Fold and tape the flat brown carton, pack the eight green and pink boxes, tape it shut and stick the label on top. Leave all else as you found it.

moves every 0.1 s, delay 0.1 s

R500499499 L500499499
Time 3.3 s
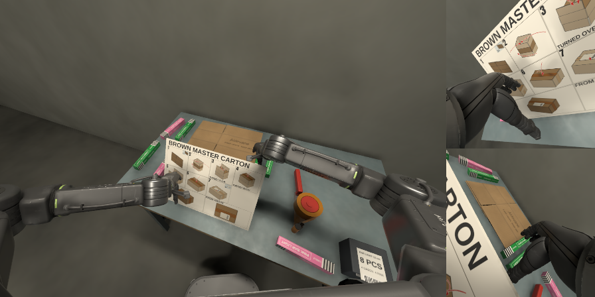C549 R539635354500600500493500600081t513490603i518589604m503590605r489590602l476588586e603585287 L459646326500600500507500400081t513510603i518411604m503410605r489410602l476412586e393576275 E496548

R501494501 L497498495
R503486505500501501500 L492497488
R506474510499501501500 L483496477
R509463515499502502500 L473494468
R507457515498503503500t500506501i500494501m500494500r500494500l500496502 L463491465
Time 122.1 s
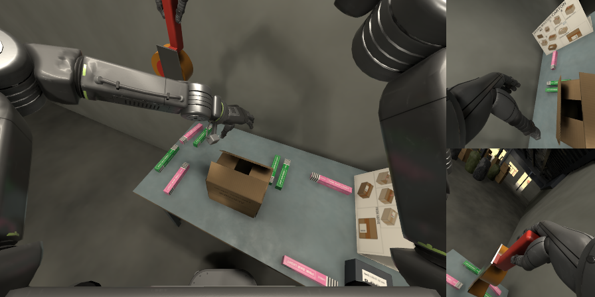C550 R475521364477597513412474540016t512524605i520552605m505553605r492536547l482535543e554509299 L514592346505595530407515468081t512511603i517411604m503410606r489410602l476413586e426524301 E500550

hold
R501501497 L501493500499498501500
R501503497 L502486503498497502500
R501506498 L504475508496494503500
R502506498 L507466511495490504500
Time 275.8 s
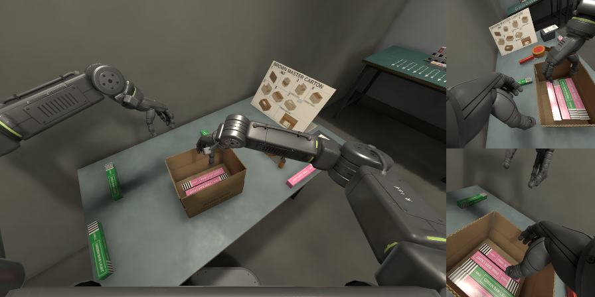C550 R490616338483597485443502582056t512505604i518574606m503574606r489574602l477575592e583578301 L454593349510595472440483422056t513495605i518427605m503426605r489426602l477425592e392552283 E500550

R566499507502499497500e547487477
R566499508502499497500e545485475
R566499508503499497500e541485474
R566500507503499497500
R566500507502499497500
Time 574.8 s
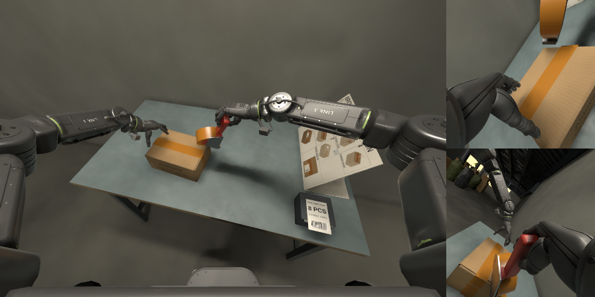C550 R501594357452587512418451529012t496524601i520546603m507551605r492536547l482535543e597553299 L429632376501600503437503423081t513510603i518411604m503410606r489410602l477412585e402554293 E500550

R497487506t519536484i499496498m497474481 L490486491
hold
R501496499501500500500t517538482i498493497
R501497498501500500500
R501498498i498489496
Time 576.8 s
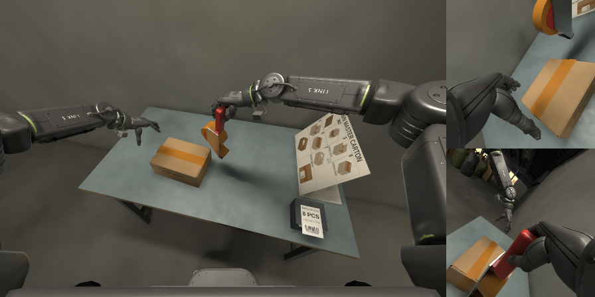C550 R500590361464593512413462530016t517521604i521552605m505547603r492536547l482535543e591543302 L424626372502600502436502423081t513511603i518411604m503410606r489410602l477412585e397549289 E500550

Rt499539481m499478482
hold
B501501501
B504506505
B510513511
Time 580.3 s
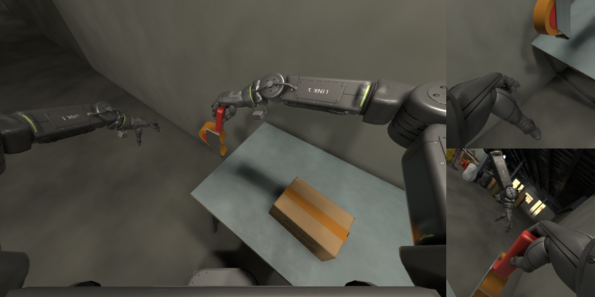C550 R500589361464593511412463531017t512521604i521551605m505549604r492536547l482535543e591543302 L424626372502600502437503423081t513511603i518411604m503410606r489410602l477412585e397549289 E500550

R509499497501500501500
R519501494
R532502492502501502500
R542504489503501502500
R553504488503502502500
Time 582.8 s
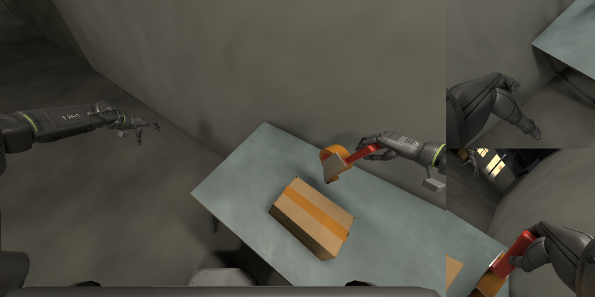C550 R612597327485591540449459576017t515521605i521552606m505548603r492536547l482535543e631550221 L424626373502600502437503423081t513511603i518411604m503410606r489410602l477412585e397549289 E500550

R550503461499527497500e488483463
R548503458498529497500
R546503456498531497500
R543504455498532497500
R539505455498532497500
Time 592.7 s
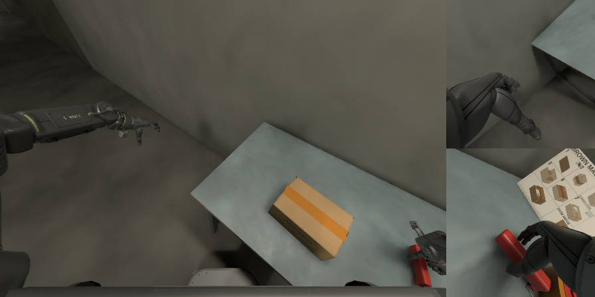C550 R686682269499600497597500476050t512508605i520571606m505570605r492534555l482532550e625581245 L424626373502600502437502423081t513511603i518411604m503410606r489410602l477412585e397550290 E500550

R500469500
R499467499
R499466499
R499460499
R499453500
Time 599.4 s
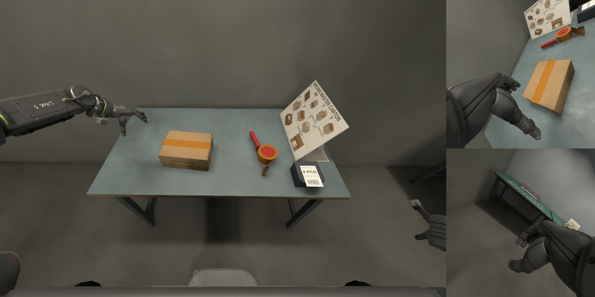C550 R652631279516598513599483503031t513518604i520560605m505563605r492534555l482533550e630531230 L412611373502600502437503423081t513511603i518411604m503410606r489410602l477412585e393545285 E500550

R470466527513475485500t500497500i500502500m500500501r500500501l500500501 L443487499
R471466527514475485500t500497500m500501500 L447489499
R471466527514475485500 L457491499
R472467526514475484500e500503493 L468493499
R472467526513475484500e501507486 L482496499
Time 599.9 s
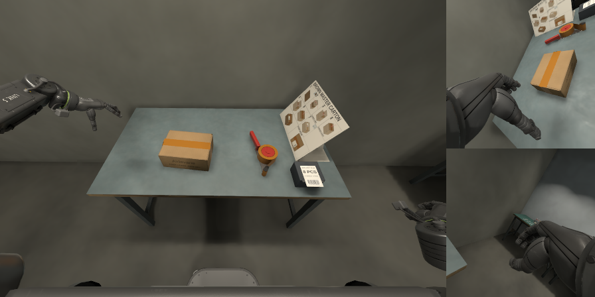C550 R640616292528588540585458532029t513519604i520560605m505560605r492534556l482533550e629528228 L389605373502600502436503423081t513511603i518411604m503410606r489410602l477412585e395549287 E500550

R473467527513475484500e501511481
R473467527513475485500e501511480
R473467526514475484500e501509487
R473466526514475484500
R473467527514475484500
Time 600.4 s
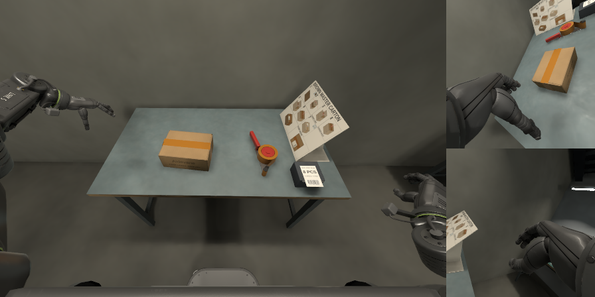C550 R627601305527570566556433549030t513518604i520560605m505561605r492534556l482533550e629531221 L384604373502600502436503423081t513511603i518411604m503410606r489410602l477412585e397551290 E500550

R474467528513475484500
R474468528513475485500
R476469526512476485500
R478470524512478486500
R482475519510482488500
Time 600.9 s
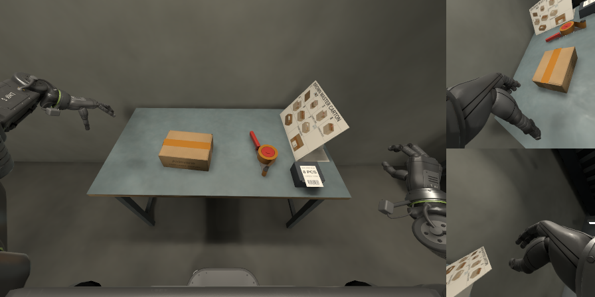C550 R615586318512551585520415548030t513518604i520560605m505561605r492534556l482533550e630532221 L384604373502600502437502423081t513511603i518411604m503410606r489410602l477412585e397551290 E500550

R487482514507486491500
R493490508504492495500
R497495503
hold
R500499499
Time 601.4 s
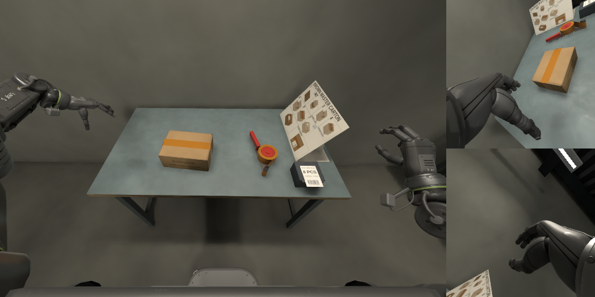C550 R609579324501541591501409541030t513518604i520560605m505561605r492534556l482533550e630533222 L384604373502600502437502423081t513511603i518411604m503410606r489410602l477412585e397551290 E500550

hold
hold
hold
hold
R501500499
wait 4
R500501499 L500502498
R500505499e500507500 L500505498e501507501
R500511499e500513500 L500511498e501512501
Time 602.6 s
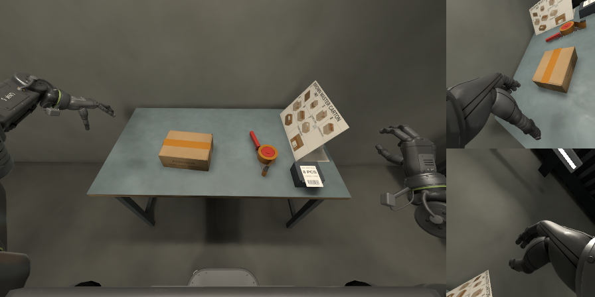C550 R609579324501541591501409541030t513518604i520560605m505561605r492534556l482533550e630534223 L384604373502600502436502423081t513511603i518411604m503410606r489410602l477412585e397551290 E500550

R500516499e500518500 L500516499e501518501
R500520499e500522500 L500520499e501522501
R500525499e501526501 L501525499e502526501
R500530498e501529504 L501529498e502528503
R500530498e501529503 L500529498e502528502
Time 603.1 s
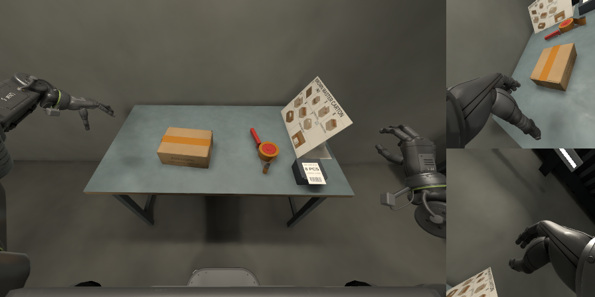C550 R609579325501541591501409541030t513518604i520560605m505561605r492534556l482533550e630534223 L384604373502600502437503423081t513511603i518411604m503410606r489410602l477412585e397551290 E500550

R500529499e501529502 L500528498e502529502
R500526499e501527501 L500526499e501527501
R500523499e500525501 L500524498e501525501
R500523499e500525501 L500523498e501525501
R500523499e500525500 L500523498e501525501
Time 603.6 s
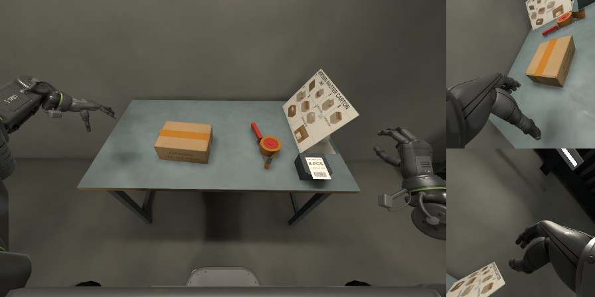C550 R609581324501541591501409541030t513518604i520560605m505561605r492534556l482533550e630535223 L384606373502600502437502423081t513511603i518411604m503410606r489410602l477412585e397552290 E500550

R500524499e500526501 L500524499e501526501
R500526499e500527501 L501526499e502527501
R500527499e500528501 L501527499e501528501
R500528498e500529500 L501527499e501529501
R500528498e500529500 L500527498e501529501
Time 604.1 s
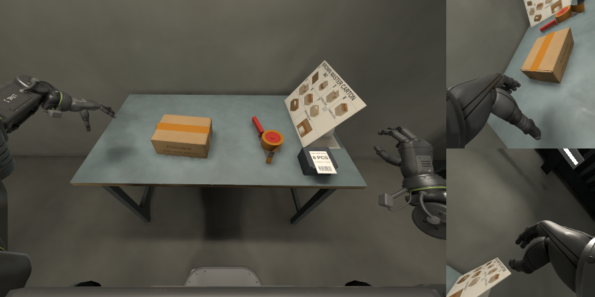C550 R610580325501541591501409541030t513518604i520560605m505561605r492534556l482533550e630534224 L384606373502600502437502423081t513511603i518411604m503410606r489410602l477412585e397551290 E500550

R500527499e500529500 L500527498e501529501
R500527499e500529501 L500527498e501529501
R500527499e500529501 L500527499e501529501
R500526499e500528500 L500526499e501528501
R500527499e500529501 L500527499e501528501
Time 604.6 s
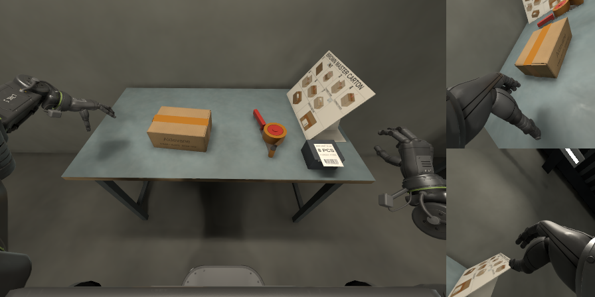C550 R610580324501541591501409541030t513518604i520560605m505561605r492534556l482533550e630534223 L384606373502600502437502423081t513511603i518411604m503410606r489410602l477412585e397551290 E500550

R500528499e501529501 L500527499e501529501
R500527499e501528501 L500526498e501527501
R500522499e500524500 L501523498e501524501
R500521499e500523500 L501522499e501523501
R500522499e500523500 L501521499e501524501
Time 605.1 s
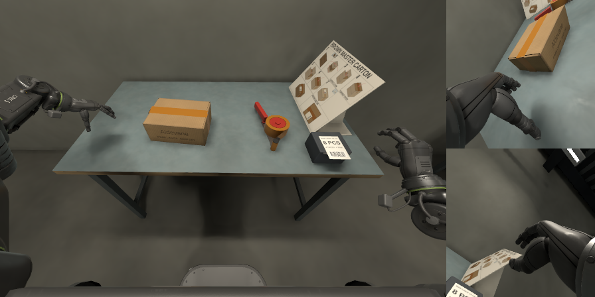C550 R610581325501541591501409541030t513518604i520560605m505561605r492534556l482533550e630535223 L384606373502600502436502423081t513511603i518411604m503410606r489410602l477412585e397552290 E500550

R500524499e500525501 L500523499e501525501
R500524499e500526500 L500524499e501526501
R500522499e500525499 L500522499e501525501
R500518499e499522498 L500518498e500522500
R500514499e499517498 L500513498e500517500
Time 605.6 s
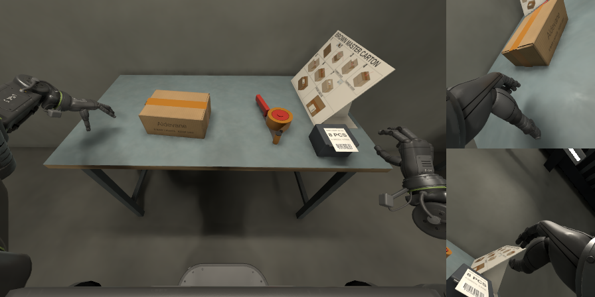C550 R610580325501541591501409541030t513518604i520560605m505561605r492534556l482533550e630535223 L384605373502600502436502423081t513511603i518411604m503410606r489410602l477412585e397552290 E500550

R499509498 L500508498
hold
R500501499
hold
hold
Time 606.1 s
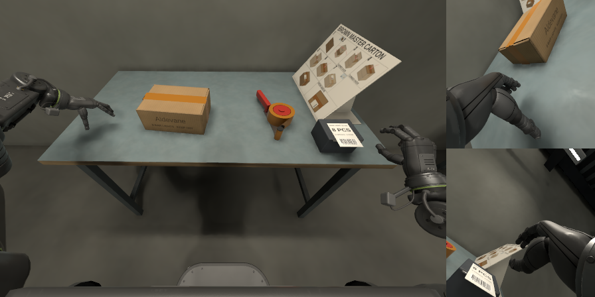C550 R609579325501541591501409541030t513518604i520560605m505561605r492534556l482533550e630533223 L384604373502600502437503423081t513511603i518411604m503410606r489410602l477412585e397550290 E500550

hold
R498510501
R496521504501500500500
R496532507
R498538508
R499541508
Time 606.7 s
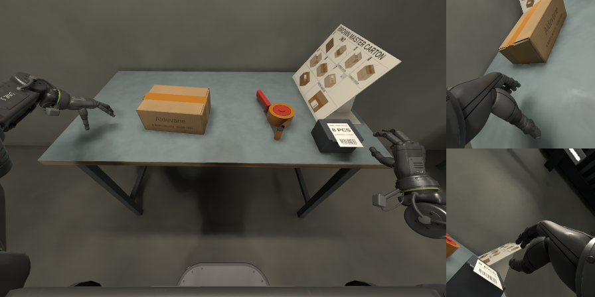C550 R609584326501540592501408540030t513518604i520560605m505561605r492534556l482533550e632538227 L384604373502600502437503423081t513511603i518411604m503410606r489410602l477412585e397550290 E500550

R500540509
R500531511
R500522513
R500511515
R500505517
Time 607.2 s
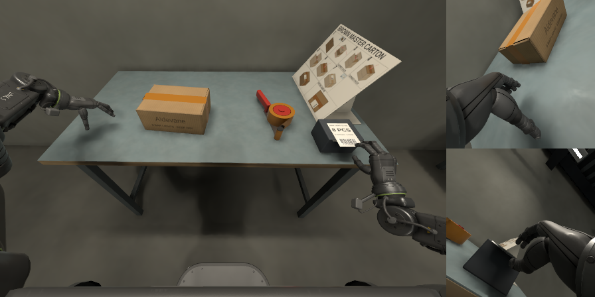C550 R608600331501540592501408540030t513518604i520560605m505561605r492534556l482533550e633551236 L384604373502600502437502423081t513511603i518411604m503410606r489410602l477412585e397550289 E500550

R500501517
R500500516
R500499511
hold
hold
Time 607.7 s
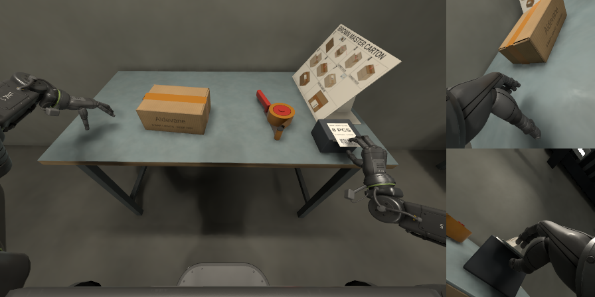C550 R608601338501540592501408540030t513518604i520560605m505561605r492534556l482533550e633555239 L384604373502600502437502423081t513511603i518411604m503410606r489410602l477412585e397550289 E500550

Rt500502500i500498500m500498500
Rt500505500i500496500m500495500
Ri500496500
Rt500504500i500495500m500495500
Rt500503500i500495500m500495500
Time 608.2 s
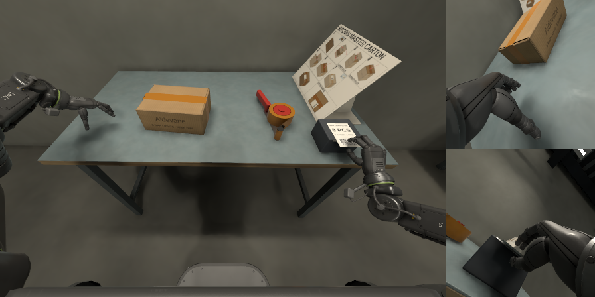C550 R608601339501540591501409540021t513522604i520556605m505556605r492534556l482533550e633555240 L384604373502600502437502423081t513511603i518411604m503410606r489410602l477412585e397550289 E500550

Rt500503500i500495500m500495500
Rt500503500i500495500m500495500
Rt500503500i500495500m500495500
Rt500504500i500495500m500495500
Rt500504500i500495500m500495500
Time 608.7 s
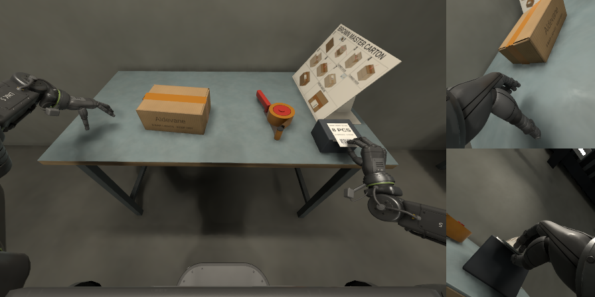C550 R608601339501540591501409540009t513527604i520549605m505548605r492534556l482533550e633555240 L384604373502600502437502423081t513511603i518411604m503410606r489410602l477412585e397550289 E500550

Rt500504500i500495500m500495500
Rt500504500i500498500m501500500
Rt499504500i500500499m500501499
Rt499504500
Rt500504500
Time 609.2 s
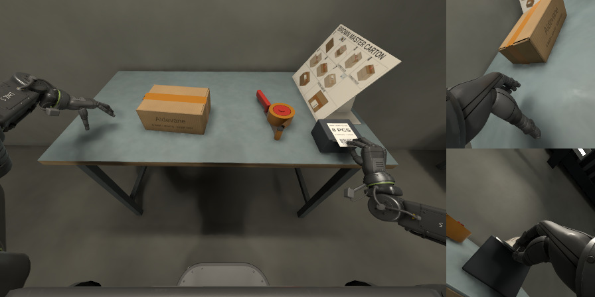C550 R608601339501540592501408540001t513532604i520546606m505547605r492534556l482533550e633555240 L384604373502600502437503423081t513511603i518411604m503410606r489410602l477412585e397550290 E500550

Rt500501500i500498500m500499500
Rt501505498i499496499m500497499r500500499l500500499
Rt501509496i498493498m500494498r500500497l500500498
Rt501511495i498493497m500494497l501500498
Rt501511496l501500498
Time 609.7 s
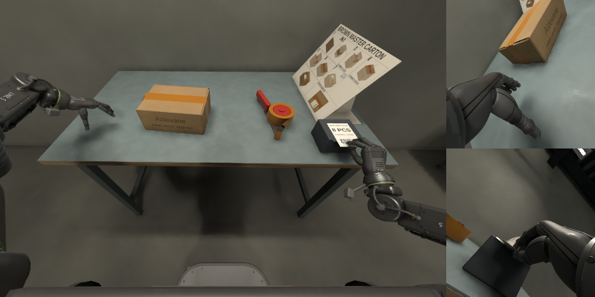C550 R608601339501540592501408540000t513534604i520546605m506546605r492534554l482533549e633555240 L384604373502600502437502423081t513511603i518411604m503410606r489410602l477412585e397550289 E500550

Rr500500498l501500498
Ri499494498r500500498l500500498
Rr500500498l500500498
Rr500500498l500500498
Rm499494497r500500498
hold
Rr500500498l500501498
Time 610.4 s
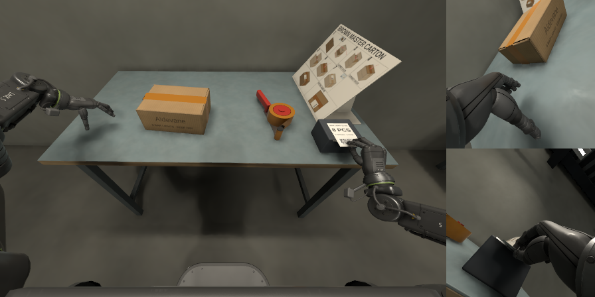C550 R608601339501540592501408540000t512535604i520546605m506546605r492534550l482533545e633555240 L384604373502600502437503423081t513511603i518411604m503410606r489410602l477412585e397550289 E500550

hold
R500499499
R500494499t501509496r499501499l500501499
R500487500
R500482500
R500479499
R500473498t501508497r500501499
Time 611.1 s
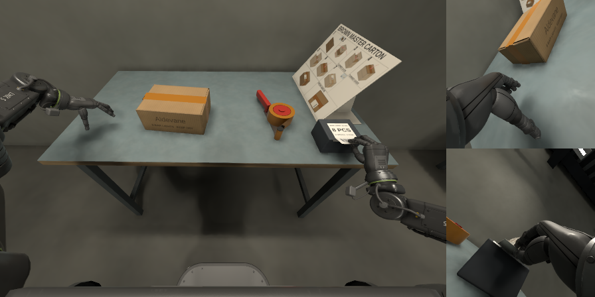C550 R608598339501540591501409540000t512536603i520545605m505545604r491535548l482535543e633553238 L384604373502600502437502423081t513511603i518411604m503410606r489410602l477412585e397550289 E500550

R500468498
R500463499
R500461499
R500460499
R500461498
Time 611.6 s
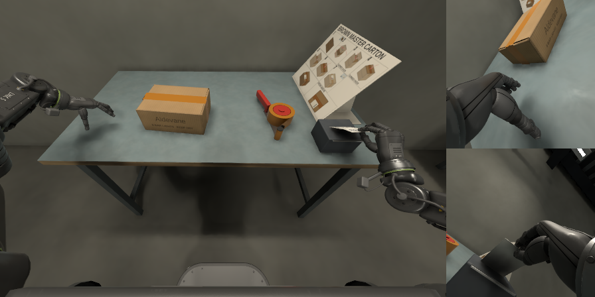C550 R608584339501541591501409541000t512536603i520545605m505545604r491535547l482535543e633546233 L384604373502600502437503423081t513511603i518411604m503410606r489410602l477412585e397550289 E500550

R500465498
R500472498
R500483499
R500492499
hold
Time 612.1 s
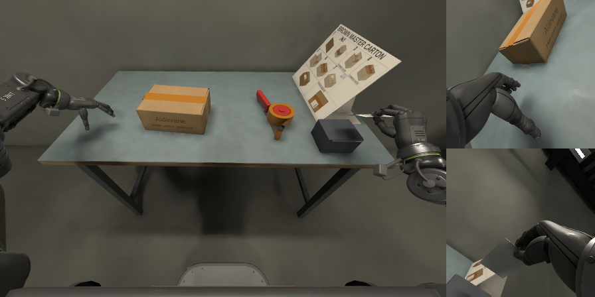C550 R609571339501541591501409541000t512536603i520545605m505545604r491535547l482535543e632539227 L384604373502600502437503423081t513511603i518411604m503410606r489410602l477412585e397550290 E500550

R500499499
hold
R500499499
R500495499e501498499 L500495499e501496502
R500488499e501491499 L500487499e501489502
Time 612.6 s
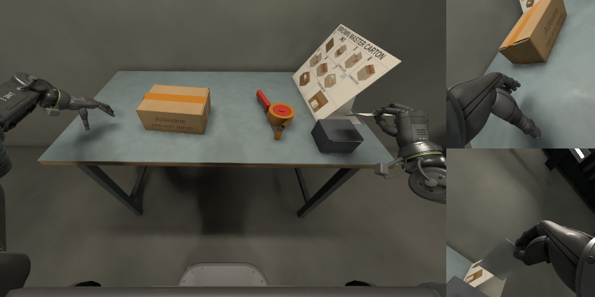C550 R608570339501540591501409540000t512536603i520545605m505545604r491535547l482535543e632539227 L384604373502600502437502423081t513511603i518411604m503410606r489410602l477412585e397550290 E500550

R500478499e500481500 L501478499e502480502
R500471499e500476499 L501471499e501475501
R500469499e500474499 L501469499e501473501
R500469499e500473499 L500469498e501472500
R500473499t501507498i499494498r500501500e500475500 L500473498e501475501
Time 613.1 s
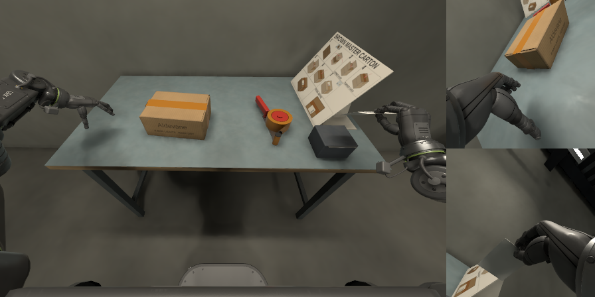C550 R608569339501540591501408540000t512536603i520545605m505545604r491535547l482535543e632541226 L384603373502600502437503423081t513511603i518411604m503410606r489410602l477412585e397551290 E500550

R500477499e500478501 L500476499e501478501
R500478499e500479501 L500478499e501480501
R500479499e500480501 L500479499e501480501
R500483499e501482502 L501483498e501482501
R500490499e501487503 L501489498e502488502
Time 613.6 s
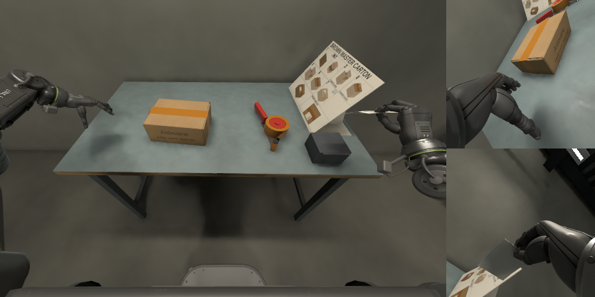C550 R608568339501540591501409540000t512536604i520544605m505545604r492536547l482535543e632540226 L384602373502600502437503423081t513511603i518411604m503410606r489410602l477412585e397550289 E500550

hold
R500499499 L500499499
hold
hold
hold
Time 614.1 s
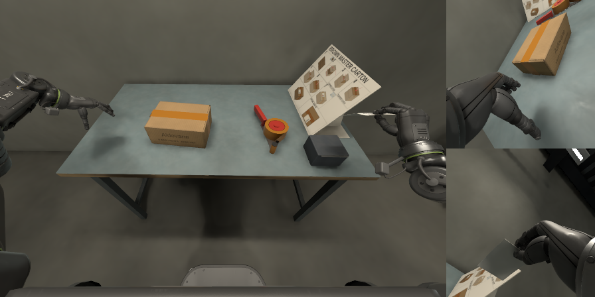C550 R608570339501540591501409540000t512536604i520544605m505545604r492536547l482535543e632539227 L384603373502600502436502423081t513511603i518411604m503410606r489410602l477412585e397550290 E500550

B504498502
B515494509
B528490518
B536487523
B537486523
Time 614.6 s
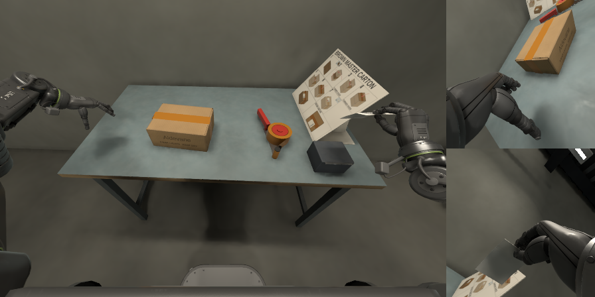C550 R609569339501540592501408540000t512536604i520544605m505545604r492536547l482535543e631540225 L384603374502600502437503423081t513511603i518411604m503410606r489410602l477412585e398550290 E500550

B529489518
B514495509
hold
hold
hold
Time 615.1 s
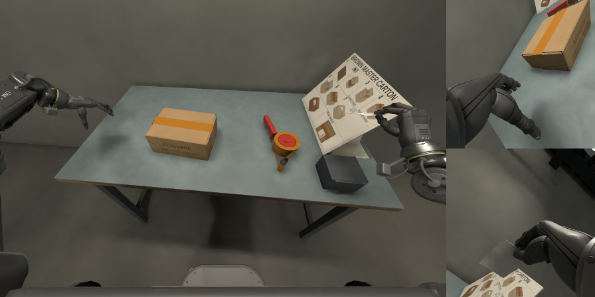C550 R608569338501540592501408540000t512536604i520544605m505545604r492536547l482535543e631539226 L383603372502600502437503423081t513511603i518411604m503410606r489410602l477412585e396549289 E500550

hold
hold
hold
hold
hold
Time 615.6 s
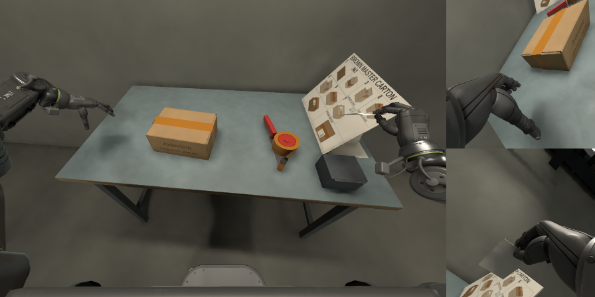C550 R608570338501540591501409540000t512536604i520544605m505545604r492536547l482535543e632539226 L384603373502600502437502423081t513511603i518411604m503410606r489410602l477412585e397550289 E500550

hold
hold
hold
hold
R492500500500498500500 L499503493501499499500
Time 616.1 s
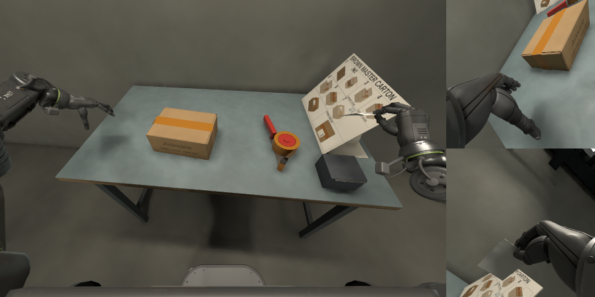C550 R608569339501540591501409540000t512536604i520544605m505545604r492536547l482535543e632539227 L384603373502600502436502423081t513511603i518411604m503410606r489410602l477412585e397550289 E500550

R484501502500496500500 L497509488502499498500
R472502505499492500500 L494515481503498498500
R462503508499490500500 L492519476504498497500
R451504510499487500500 L492523470505497496500
R443505511499484500500 L493525466505496495500
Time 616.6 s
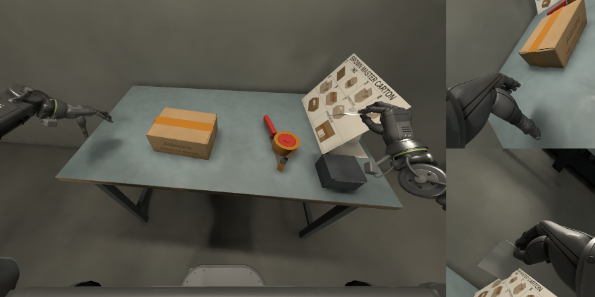C550 R598571341493541591497409541000t512536604i520544605m505545604r492536547l482535543e632542230 L382609367504600506439507421081t513511603i518411604m503410606r489410602l477412585e390550282 E500550

R439505512499483500500 L494527461506494494500
R438505513499483500500 L495527457507493494500
R438505514499483500500 L497527453508492493500
R437505514499482499500 L500524451508491493500
R437506513499482499500 L506518450509490493500
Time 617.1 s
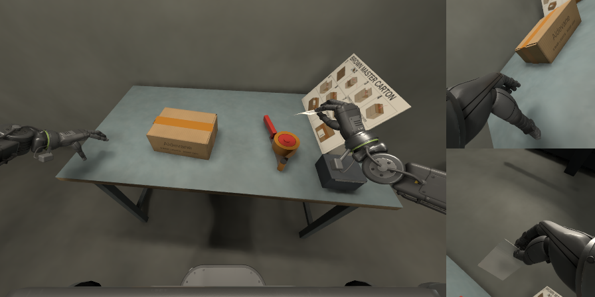C550 R570573347471543585486410541000t512536604i520544605m505545604r492536547l482535543e632554243 L380621350512598517448521417081t513511603i518411604m503410606r489410602l477412585e379554261 E500550

R437506513499482499500 L513512450509488494500
R438506514499483500500e482530544 L521503454508486494500
R438505514499483500500 L528496459507485495500
R437505514499483499500 L535488467506485495500
R437506514499482499500 L539482476505486496500
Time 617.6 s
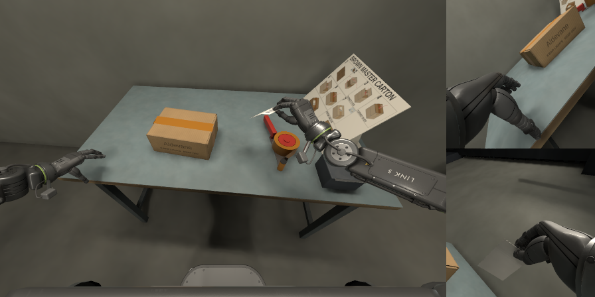C550 R542576353450544574475410537000t512536604i520544605m505545604r492536547l482535543e626568261 L388624330514594532468535412081t513511603i518411604m503410606r489410602l477412585e374553236 E500550

R437506514499482499500e467524544 L542476487504488497500
R438506515499483499500e462526542 L543473498502489498500
R436506515499483499500 L542472508500491498500
R436505515499483499500 L541472516499493499500
R437506515499483499500 L538474525497496499500
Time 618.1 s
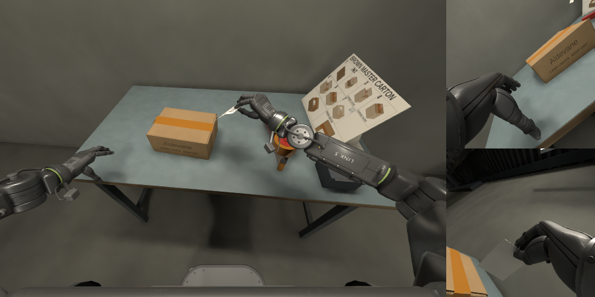C550 R513579359433546558464411529000t512536604i520544605m505545604r492536547l482535543e611580280 L405613328511592538485540409081t513511603i518411604m503410606r489410602l477412585e374548227 E500550

R439507515498484499500 L535476531496498500500
R439507515499484499500 L531479536495500499500
R438507515499483499500 L529482539494501500500
R437506515499483499500 L525484540494502500500
R438505514499483499500 L523487539494503500500
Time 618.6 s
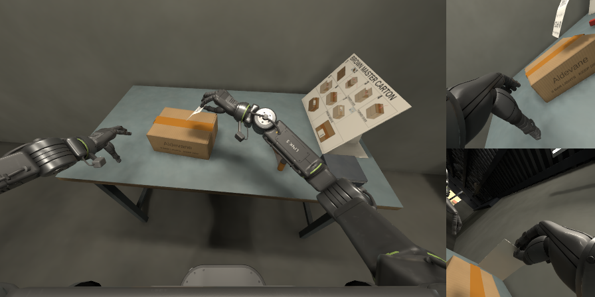C550 R485582366421549538456413521000t512536604i520544605m505545604r492536547l482535543e579599290 L419604343510594531488533406081t513511603i518411604m503410606r489410602l477412585e374553242 E500550

R443505512500485499500 L519489536495504500500
R450504510500487499500 L515491532496504500500
R461503508500490499500 L512494526497503500500
R472502505500493499500e466476513 L509496520497502501500
R485501502500496499500 L506497512
